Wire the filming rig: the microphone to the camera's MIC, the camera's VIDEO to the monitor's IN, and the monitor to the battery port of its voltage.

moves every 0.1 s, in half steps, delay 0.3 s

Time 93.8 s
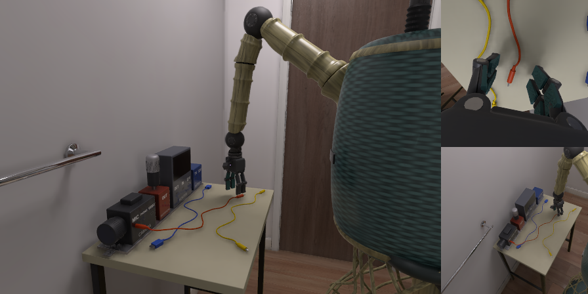C513 R517616540503600502441500581064e536441525

R507534504
R502522501
R500508500500500500470
R500504498
R500506498
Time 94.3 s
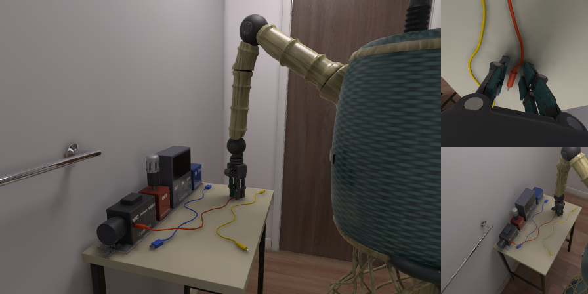C513 R519625542503600502441500581030e532448528

hold
hold
hold
hold
R494482491500498500500
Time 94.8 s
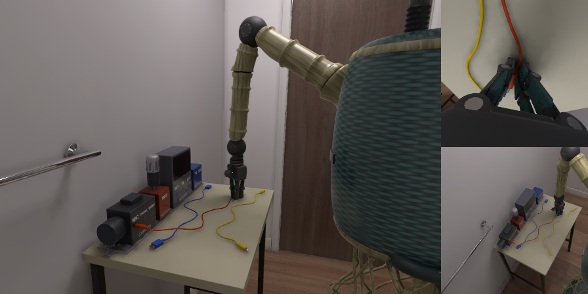C513 R519625542503600502441500581012e532449528

R486458483500494500500
R477440473500476500500
R472436464500458498500e526448473
R465448459500446500500e519458475
R462464456498442500500e508472473
R461480452498442500500e500484475
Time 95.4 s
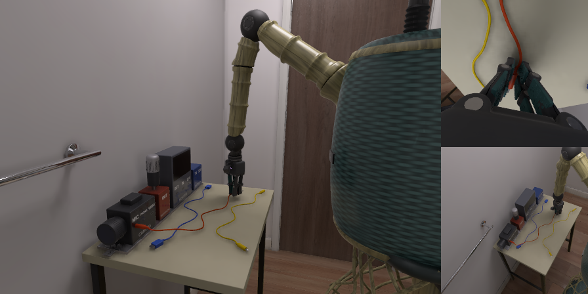C513 R515615538502600503431500572012e536439522

R460488448500442500500e492492477
R458492446500442500500
R458496446500442500500
R460500446498442500500
R460502446498442500500
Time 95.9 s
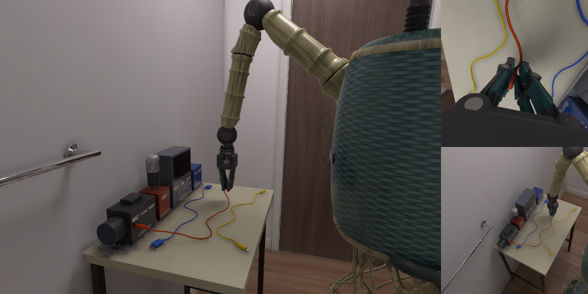C513 R506608526501600504405500530012e535435515

R460500446500442500500
R460500446500444502500
R460500446499442502500e492510502
R460500446498442500500e495514514
R458500448498442500500e493516512
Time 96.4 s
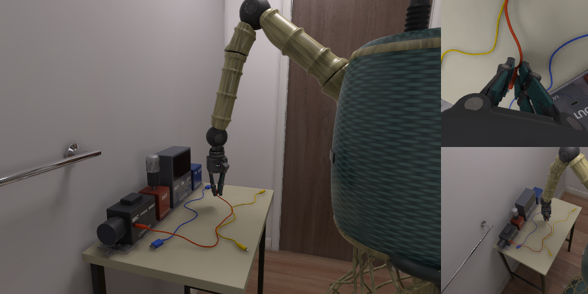C513 R493608510499600504405501469012e530436508

R458500448498442500500e490518511
R458500448500444500500e492520516
R453500450500444502500
R444504458499446502500
R436506464498452500500
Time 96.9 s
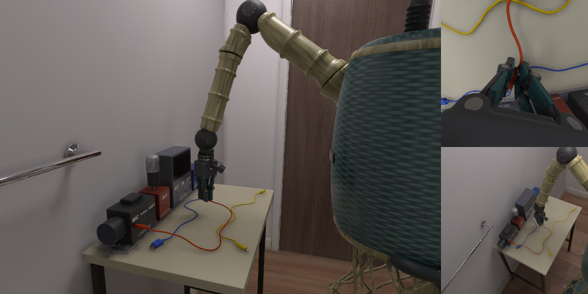C513 R482608495497600502436500423012e527441511

R437508478498470500500
R447506493499488502500e486534518
R468502497e493518512
hold
hold
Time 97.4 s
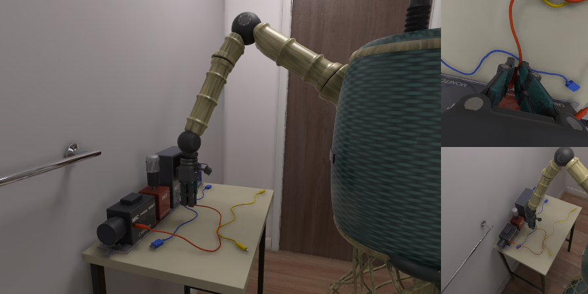C513 R466609486497600501471500404012e523451518

hold
R488502501
R475502500
R473502500
R478500501
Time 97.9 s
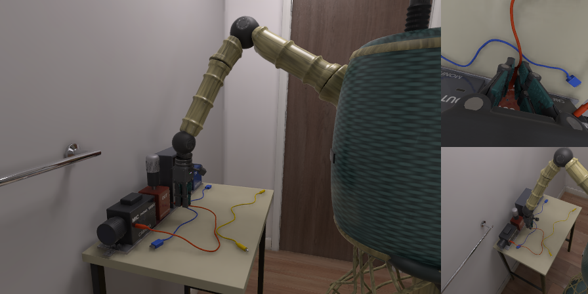C513 R463609486496600501471499404012e523452518

R484498502
R488498503
R488500503
R486500503500500502500
hold
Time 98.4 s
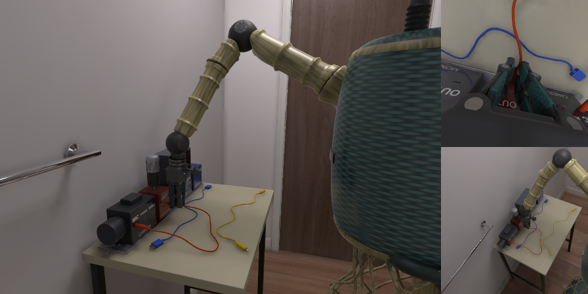C513 R457610487496600501471499404012e521455519

hold
hold
R490500502
R484500504
R481500507
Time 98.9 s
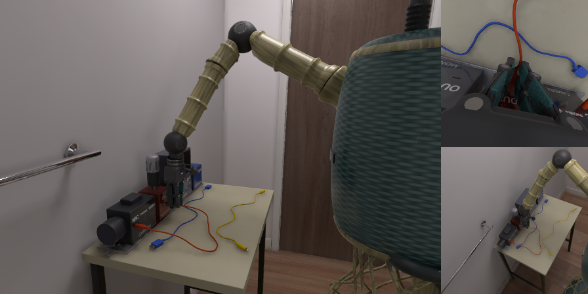C513 R455610487495600501471499404012e521455519

R479500507500500502500
R477500508501500504500e498504499
R477500508503500505500e497504497
R475500508e497502495
R473500509e496498491
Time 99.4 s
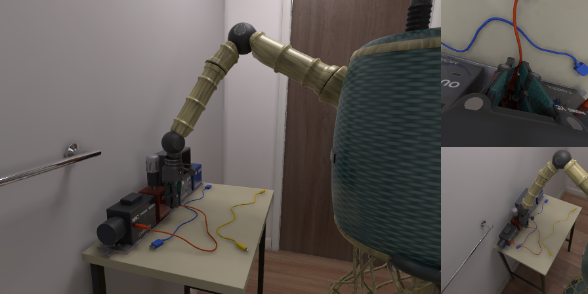C513 R453610488496600501472499404012e520457520

R479500507
R486500503501500504500
R496500501500500502500
R504500499500500500500
R506500499
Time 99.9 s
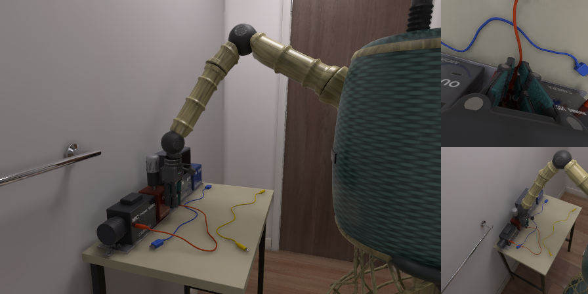C513 R453610488496600501472500404012e520457520

hold
hold
R503500497500500500516
hold
R502498500
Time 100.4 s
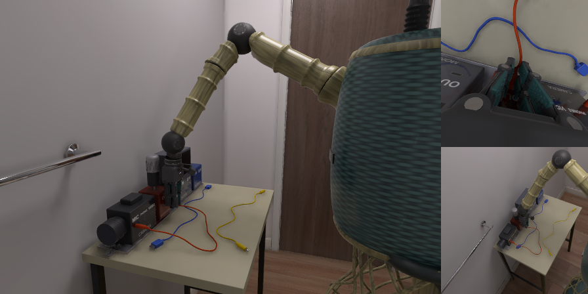C513 R453610488496600501472500404012e521456520

R503494497
R513480486
R520468472500498498536
R519466458500482500500
R510474450500464500500e507492502
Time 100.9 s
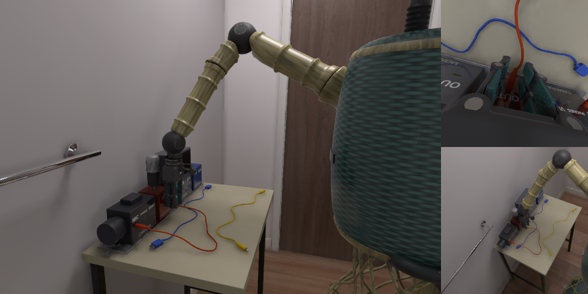C513 R455609487496600501471500404028e522454519

R498488451500452500500
R493500456500446498500
R489504455500442498500
R489504455498442500500e487532514
R489510455498442500500e485536514
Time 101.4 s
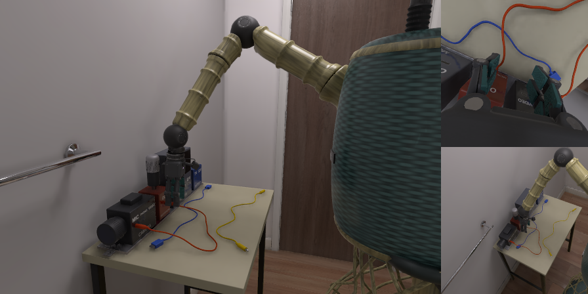C513 R457603476496600500500500400064e522453518

R490514459500444500500e482538509
R492522459500444500500
R494524460498444500500
R496526460498442500500
R497530462500446502500e479540497
